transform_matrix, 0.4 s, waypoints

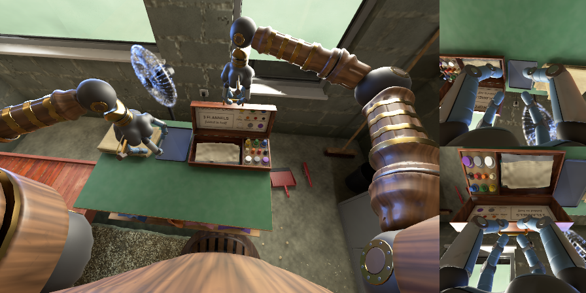R 709 -23 1167, 8 2 -100, 70 71 7, 33, tips 0 -26 179, 27 0 179, 0 27 179, -26 0 179. L 458 295 1140, 16 -13 -98, -68 70 -20, 67, tips 0 43 179, 43 0 179, 0 -43 179, -43 0 179. Camera 104 5 1707, 53 4 -85, 7 -100 0
right matrix: -0.706 0.704 0.078 0.709 0.707 0.707 0.019 -0.023 -0.042 0.068 -0.997 1.167; gripper: 0.033; thumb: 0.000 -0.026 0.179; index: 0.027 0.000 0.179; middle: 0.000 0.027 0.179; ring: -0.026 0.000 0.179
left matrix: -0.715 -0.682 0.157 0.458 -0.699 0.704 -0.126 0.295 -0.025 -0.200 -0.980 1.140; gripper: 0.067; thumb: 0.000 0.043 0.179; index: 0.043 0.000 0.179; middle: 0.000 -0.043 0.179; ring: -0.043 0.000 0.179

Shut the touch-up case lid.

right matrix: -0.705 0.707 0.060 0.756 0.708 0.706 0.004 -0.022 -0.040 0.046 -0.998 1.161
left matrix: -0.714 -0.680 0.165 0.439 -0.699 0.704 -0.125 0.326 -0.031 -0.205 -0.978 1.148; gripper: 0.082; thumb: 0.000 0.053 0.179; index: 0.053 0.000 0.179; middle: 0.000 -0.053 0.179; ring: -0.053 0.000 0.179
